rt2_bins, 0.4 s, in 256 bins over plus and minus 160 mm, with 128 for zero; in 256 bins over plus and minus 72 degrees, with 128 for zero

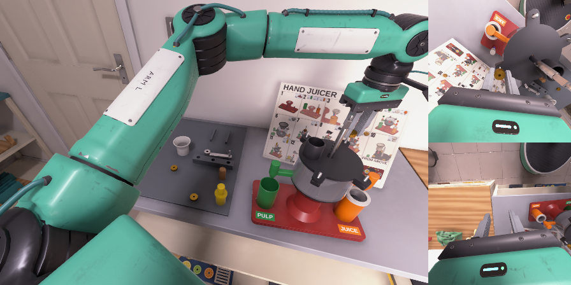R 545 -391 361, 0 0 -100, -50 87 0, 43. L 639 -1 275, -1 0 -100, -72 69 1, 25. Base. Head 36 40. Camera 124 48 565, 62 45 -64, 59 -81 0

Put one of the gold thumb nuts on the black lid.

0 128 128 128 128 128 128 156 128 128 122 128 128 160 217 128 128 128 128 128
